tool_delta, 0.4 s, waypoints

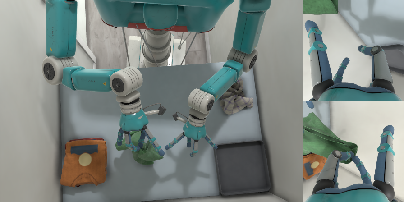R -40 758 -44, 13 48 -87, -55 -69 -47, 0, tips 0 -8 120, 84 0 118, 0 4 117, -75 0 122. L 148 945 -60, -8 62 -78, -9 78 62, 34, tips 0 24 123, 92 0 112, 0 -24 123, -96 0 109. Base. Camera 1932, 0 99 13, 100 0 0

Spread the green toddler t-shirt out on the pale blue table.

R532546490489507474501t500524479i501500500m500470469r500500500 L500500500500500498501t500500500i504500496m500500500r500500500 B500500500
